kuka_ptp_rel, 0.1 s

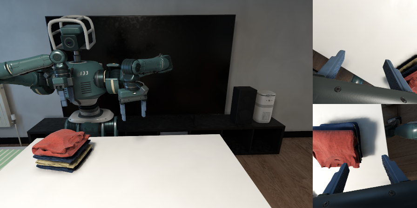R joints 105 11 -74 109 -75 99 13, 317 37 1084, 8 7 -99, -100 3 -8, 67. L joints 134 64 -124 101 -71 94 -123, 429 357 1052, 0 0 -100, 42 -91 0, 79. Torso joints 362. Base. Camera 1194 440 1373, -94 2 -33, 2 100 -1

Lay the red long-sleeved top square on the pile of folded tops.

R: PTP_REL {A1 -0.10, A2 2.94, A3 0.68, A4 1.63, A5 1.14, A6 0.72, A7 -4.00}
R: GRIP(70.4)
L: PTP_REL {A1 -0.12, A2 -0.01, A3 -0.05, A4 0.06, A5 -0.07, A6 -0.16, A7 0.05}
SET_torso({t1 1.2})
